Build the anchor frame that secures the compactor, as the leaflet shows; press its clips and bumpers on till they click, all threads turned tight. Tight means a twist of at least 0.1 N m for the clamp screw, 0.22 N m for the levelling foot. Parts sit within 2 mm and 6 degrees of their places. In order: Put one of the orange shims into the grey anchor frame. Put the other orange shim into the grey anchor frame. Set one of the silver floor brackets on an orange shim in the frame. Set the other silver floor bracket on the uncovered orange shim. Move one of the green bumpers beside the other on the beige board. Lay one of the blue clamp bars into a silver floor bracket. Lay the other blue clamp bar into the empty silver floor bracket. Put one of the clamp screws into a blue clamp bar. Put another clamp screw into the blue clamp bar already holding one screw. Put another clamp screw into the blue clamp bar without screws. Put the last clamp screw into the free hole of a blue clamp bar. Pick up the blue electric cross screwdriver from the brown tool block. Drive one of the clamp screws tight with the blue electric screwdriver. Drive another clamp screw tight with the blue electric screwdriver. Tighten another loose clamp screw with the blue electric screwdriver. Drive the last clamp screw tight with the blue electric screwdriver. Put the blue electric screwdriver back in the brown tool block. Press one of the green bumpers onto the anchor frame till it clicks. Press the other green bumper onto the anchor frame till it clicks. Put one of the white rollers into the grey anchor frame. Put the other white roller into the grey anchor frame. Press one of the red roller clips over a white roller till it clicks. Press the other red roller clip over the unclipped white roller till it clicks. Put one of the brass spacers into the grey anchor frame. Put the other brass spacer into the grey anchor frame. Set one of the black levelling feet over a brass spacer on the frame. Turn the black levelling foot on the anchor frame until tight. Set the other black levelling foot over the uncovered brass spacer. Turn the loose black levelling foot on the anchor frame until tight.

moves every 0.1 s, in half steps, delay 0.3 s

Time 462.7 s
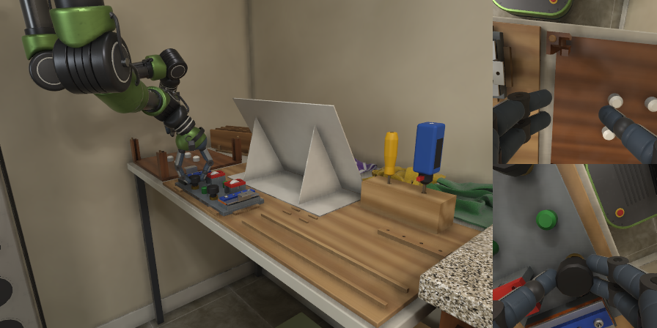C516 R459576488499600500400499494025t500477645i512519646m488519646e435493406 L433549542500600500443500582044t500531646i512470646m488470647e371495480

R498498498498648500500
R498498498498646500500
R498498498498646500500
R498498498498642502500
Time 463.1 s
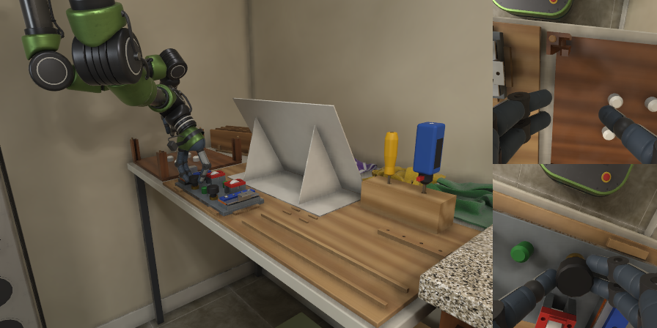C516 R459576488500600501425499566025t500477645i512519646m488519646e437490420 L433549542500600500443500582044t500531646i512470646m488470647e371495480

R498498498498606502500
R498498498498564502500
hold
hold
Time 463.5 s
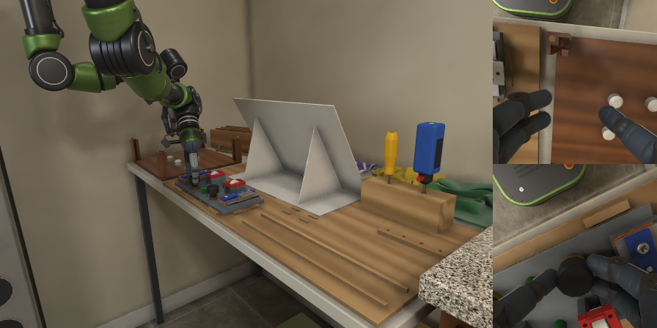C516 R459576488500600501493499600025t500477645i512519646m488519646e442486427 L433549542500600500443500582044t500531646i512470646m488470647e371495480

R498498498
hold
R498498498500518500500
R498498498500558500500
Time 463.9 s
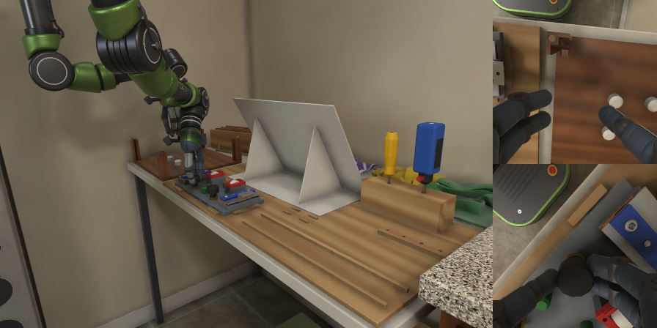C516 R459576488500600500512500599025t500478645i512519646m488520646e443486428 L433549542500600500443500582044t500531646i512470646m488470647e371495480

R498498498500598500500
R498498498500624500500
R500498498500634500500
R500498498500638500500
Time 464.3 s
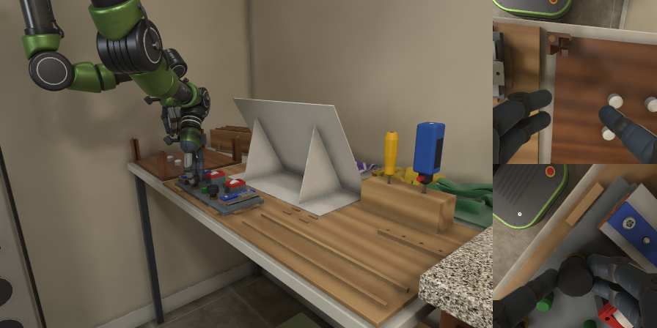C516 R459576488500600500527500596025t500478645i512520646m488520646e444486428 L433549542500600500443500582044t500531646i512470646m488470647e371495480

R500498498500638500500
R500498498500640500500
R500498498502640502500
R500498498502640500500
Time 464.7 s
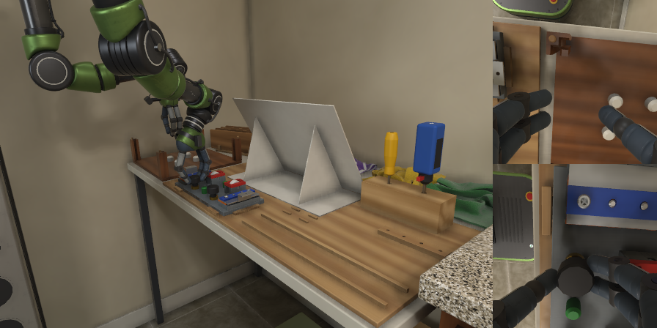C516 R459576488501600500583499555025t500478645i512520646m488520646e446489421 L433549542500600500443500582044t500531646i512470646m488470647e371495480

R500498498502640500500
R500498498500638500500
R501498496502638500500
R501498496502638500500
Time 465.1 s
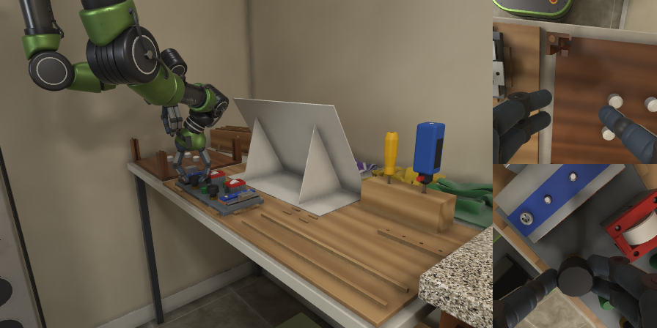C516 R458576488501600500599499483025t500478645i512520646m488520646e442492409 L433549542500600500443500582044t500531646i512470646m488470647e371495480

R499498496502636498500
R499498496502630498500
R499498496502618498500
R499498496502582498500
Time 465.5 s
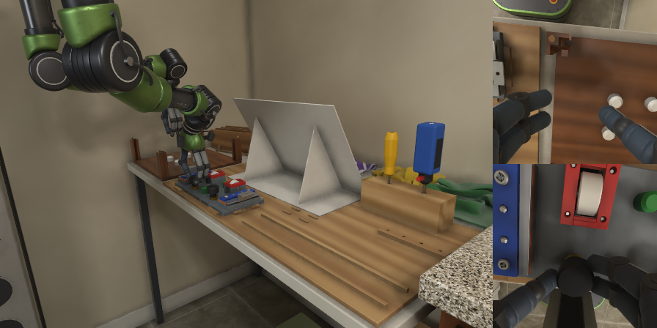C516 R459576488500600499561499421025t500478645i512520646m488520646e437495397 L433549542500600500443500582044t500531646i512470646m488470647e371495480

R499498496502546498500
hold
hold
hold
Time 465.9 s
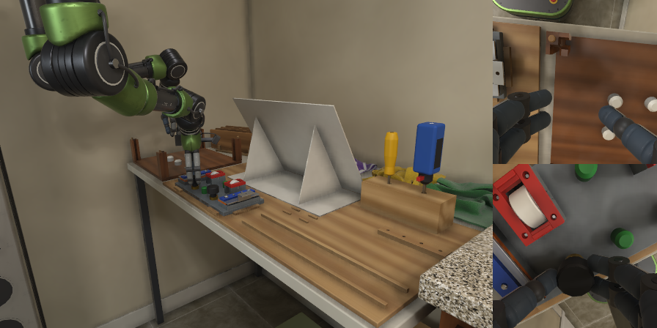C516 R459576488499600500506500400025t500478645i512520646m488520646e435495392 L433549542500600500443500582044t500531646i512470646m488470647e371495480

hold
Rt500508498i500494498m500494498
Rt500499500i500499500m500499500
Rt500499500i500501500m500502500
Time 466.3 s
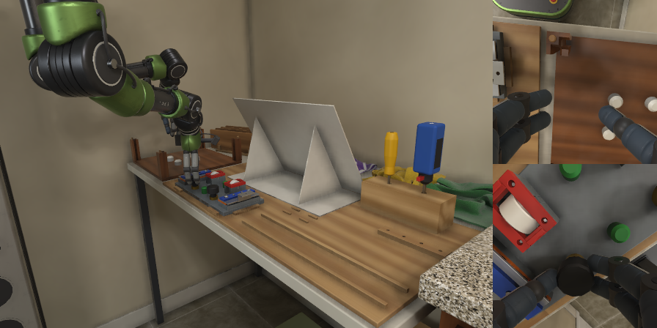C516 R459576488499600500501500400026t500476646i512520646m488520646e435495391 L433549542500600500443500582044t500531646i512470646m488470647e371495480

Rt500498500i500503500m500503500
Rt500497500i500504500m500504500
Rt500496500i500506500m500505500
Rm500504500
Rt500499500m500503500
hold
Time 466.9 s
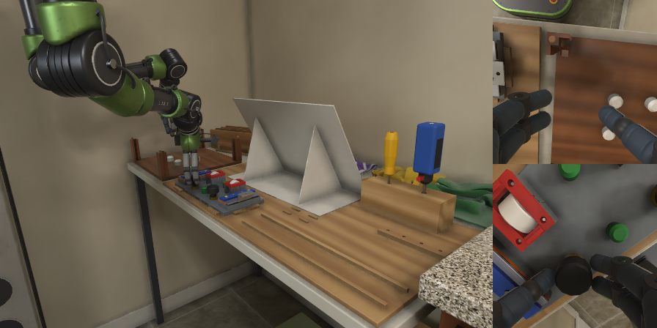C516 R458576488500600500501500400034t500473646i512524647m488524647e434495391 L433549542500600500443500582044t500531646i512470646m488470647e371495480

hold
R498500498500482500500
R498500498500448500500
R498500498500414500500
R500498500500386500500
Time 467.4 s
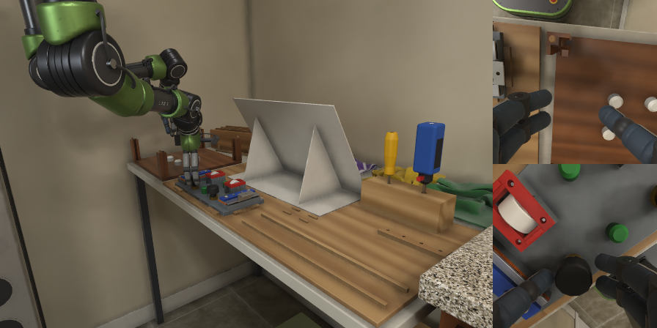C516 R458576488500600500503500400038t500471646i512527647m488527647e435495391 L433549542500600500443500582044t500531646i512470646m488470647e371495480

R500498502502370500500
R499496504502362502500
R498496502502358502500
R500496502502358502500
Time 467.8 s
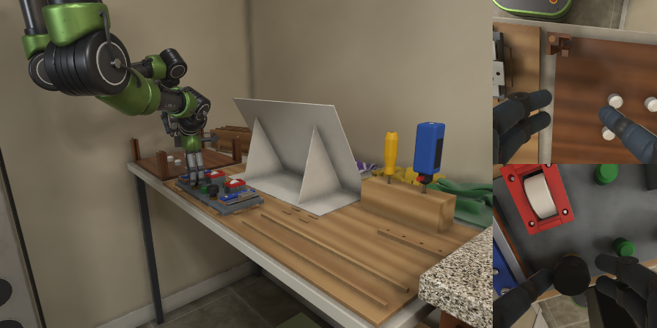C516 R459576487501600499552498415038t500471646i512527647m488527647e437495396 L433549542500600500443500582044t500531646i512470646m488470647e371495480

R498498500500358502500
R498498500500358502500
R498498500500358502500
R498496498500358502500
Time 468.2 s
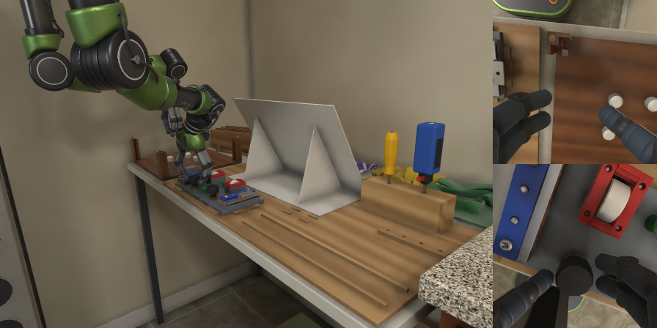C516 R459576488501600500597499475038t500471646i512527647m488527647e442493408 L433549542500600500443500582044t500531646i512470646m488470647e371495480

R498496498498358502500
R496498497498358500500
R496498497498358500500
R496498497498358500500
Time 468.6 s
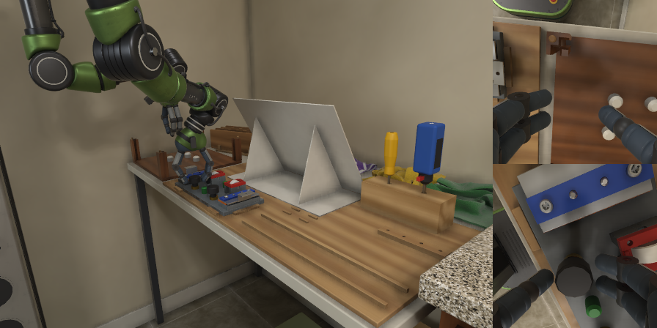C516 R459576488500600501587499550038t500471646i512527647m488527647e446489421 L433549542500600500443500582044t500531646i512470646m488470647e371495480

R498498498498360500500
R498498498498360500500
R498498498498360500500
R498498498498358500500
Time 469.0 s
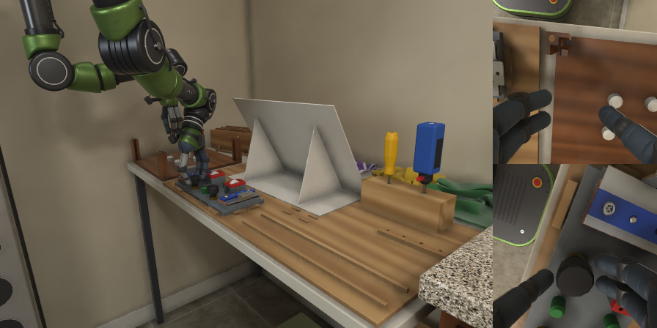C516 R459576488500600501528499596038t500471646i512527647m488527647e444486427 L433549542500600500443500582044t500531646i512470646m488470647e371495480

R499498496500358500500
R499498496500358500500
R499498496500358500500
R499498496500358498500
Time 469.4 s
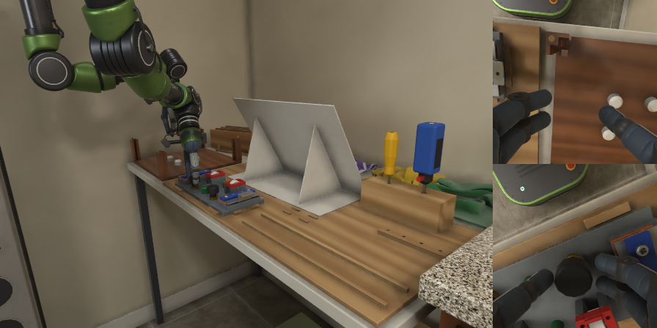C516 R458576488500600500454499589038t500471646i512527647m488527647e439488424 L433549542500600500443500582044t500531646i512470646m488470647e371495480

R501498494500358498500
R501498496500358498500
R501498496500358498500
R501498496500358498500
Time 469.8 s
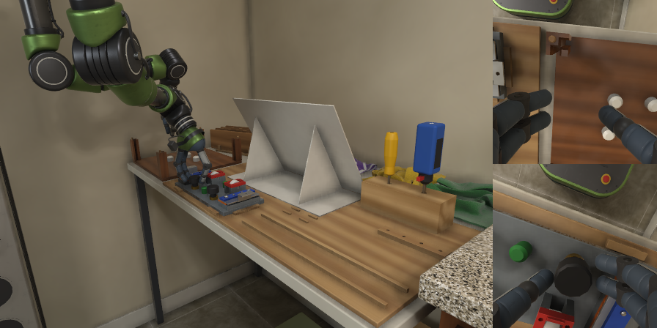C516 R458576488499600500405499531038t500471646i512527647m488527647e436492412 L433549542500600500443500582044t500531646i512470646m488470647e371495480

R501498496502360498500
R501498496502366498500
R500498498504374501500
R502498500504404499500
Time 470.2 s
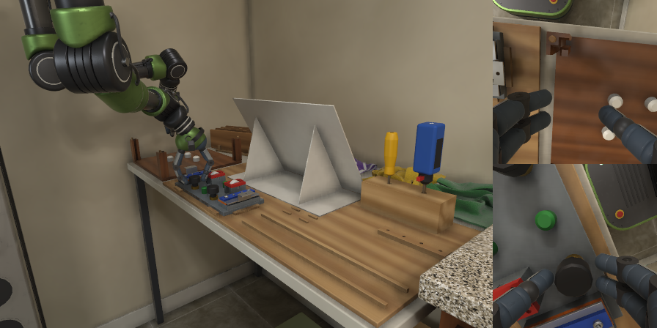C516 R458576488499600499410499456038t500471646i512527647m488527647e435494399 L433549542500600500443500582044t500531646i512470646m488470647e371495480

hold
hold
hold
R498498498500498500500
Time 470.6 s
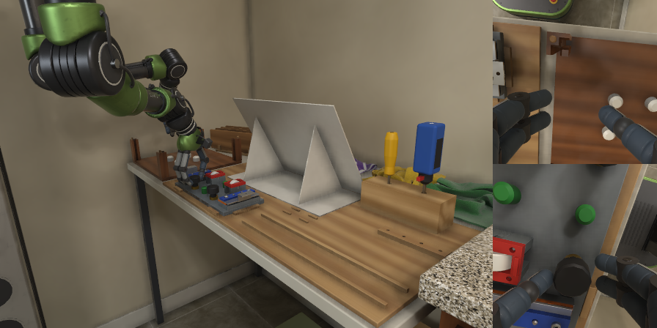C516 R458576488500600499448499415038t500471646i512527647m488527647e434495392 L433549542500600500443500582044t500531646i512470646m488470647e371495480

hold
hold
hold
Rt500506500i500495500m500495500
hold
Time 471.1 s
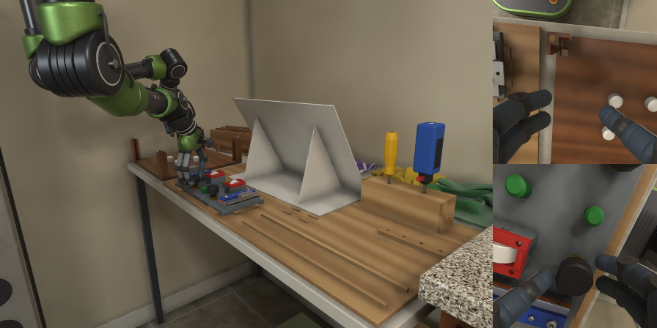C516 R459576488500600500451500413038t500471646i512527647m488527647e434495391 L433549542500600500443500582044t500531646i512470646m488470647e371495480

Rt500506500i500495500m500495500
Rt500500499i500495500m500495500
Rt500500499i500495500m500495500
Ri500495500m500495500
Rt500502500i500499500m500499500
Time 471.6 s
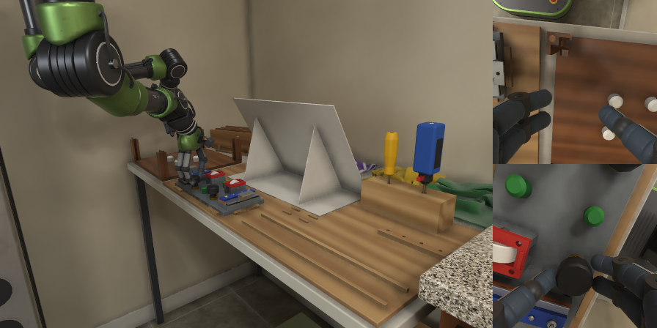C516 R459576488500600500451500413029t500476646i512522647m488522647e434495391 L433549542500600500443500582044t500531646i512470646m488470647e371495480

Rt500509497i500496498m500495498
Rt500515495i500492496m500491496
Rt500518494i500489496m500488496
R498498498500510500500
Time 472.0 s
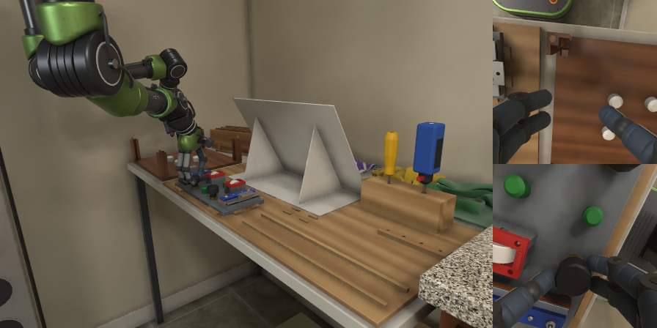C516 R458576488500600500451500413027t500475646i512519647m488519647e434495391 L433549542500600500443500582044t500531646i512470646m488470647e371495480

R498498498500542500500t500516495
R498498498500576500500t500515495m500488496
R498500498500608500500
R498500498500626498500
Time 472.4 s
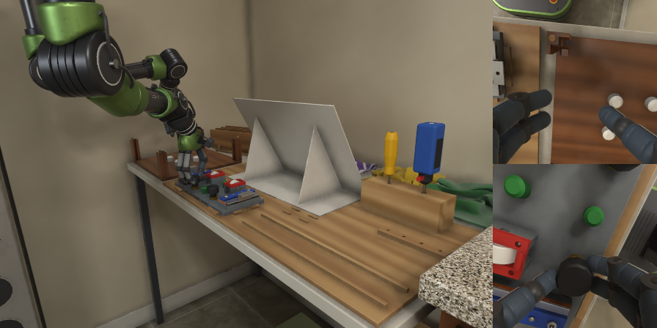C516 R459576488500600500446499416025t500477645i512519646m488519646e434495392 L433549542500600500443500582044t500531646i512470646m488470647e371495480

R498498498500638498500
R498498498501642496500
R498498498498644498500
R498498498498644498500
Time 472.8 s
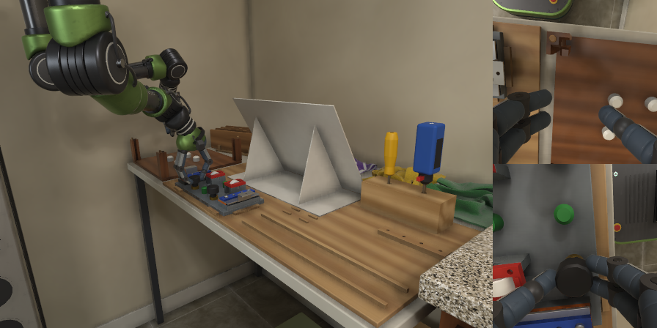C516 R458576488499600500408499462025t500477645i512518646m488519646e435494399 L433549542500600500443500582044t500531646i512470646m488470647e371495480

R498498498498644498500
R498498498498644498500
R498498498498642500500
R500498498498642500500
